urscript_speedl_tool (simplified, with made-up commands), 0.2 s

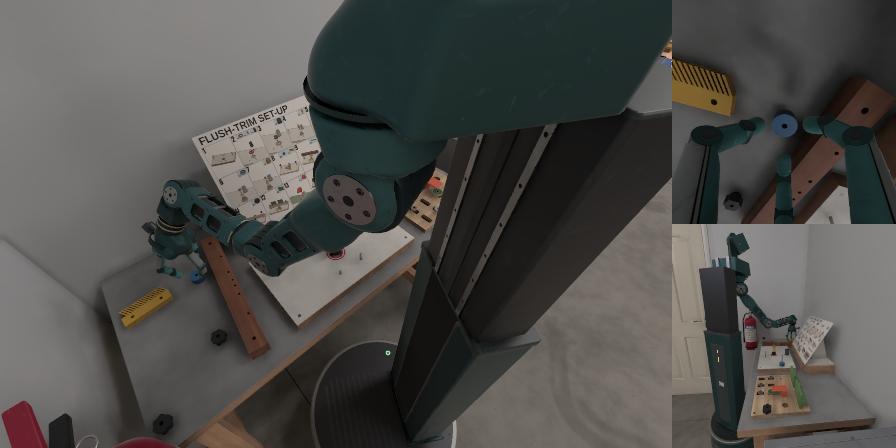R -427 672 491, 0 100 0, 85 0 53, 52, tips 0 -34 152, 30 17 152, -30 17 152. Base. Camera 709, -3 72 69, 100 5 0

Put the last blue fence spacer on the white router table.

speedl(in_tool([-0.001, 0.000, 0.019, 0.00, 0.00, 0.00]), a=5)
rq_move(166)
set_thumb([0.000, 0.000, 0.000])
set_index([0.000, 0.000, 0.000])
set_middle([0.000, 0.000, 0.000])
set_base([0.000, 0.000, 0.00])
